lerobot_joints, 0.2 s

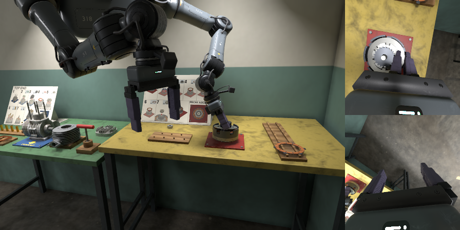R joints 39 -17 -2 66 -34 -109 -144, 603 -45 275, 2 3 -100, 15 -99 -3, 94. L joints 33 69 -82 112 -33 -57 -29, 354 399 92, 35 30 -89, 69 -72 3, 12. Torso joints 591. Base. Camera 1041 -244 431, -84 46 -29, 49 87 -4
{"right_j1.pos": 39.4, "right_j2.pos": -16.5, "right_j3.pos": -1.6, "right_j4.pos": 66.5, "right_j5.pos": -34.0, "right_j6.pos": -108.6, "right_j7.pos": -144.4, "right_grip.pos": 100, "left_j1.pos": 33.3, "left_j2.pos": 68.9, "left_j3.pos": -82.3, "left_j4.pos": 111.7, "left_j5.pos": -33.4, "left_j6.pos": -57.4, "left_j7.pos": -28.8, "left_grip.pos": 13, "t1.pos": 591.0, "forward.pos": 0.0, "left.pos": 0.0, "turn_left.pos": 0.0}

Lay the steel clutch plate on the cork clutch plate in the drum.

{"right_j1.pos": 39.4, "right_j2.pos": -16.5, "right_j3.pos": -1.6, "right_j4.pos": 66.5, "right_j5.pos": -34.0, "right_j6.pos": -108.6, "right_j7.pos": -144.4, "right_grip.pos": 100, "left_j1.pos": 33.2, "left_j2.pos": 68.6, "left_j3.pos": -82.4, "left_j4.pos": 111.3, "left_j5.pos": -32.8, "left_j6.pos": -57.3, "left_j7.pos": -29.2, "left_grip.pos": 0, "t1.pos": 591.0, "forward.pos": 0.0, "left.pos": 0.0, "turn_left.pos": 0.0}
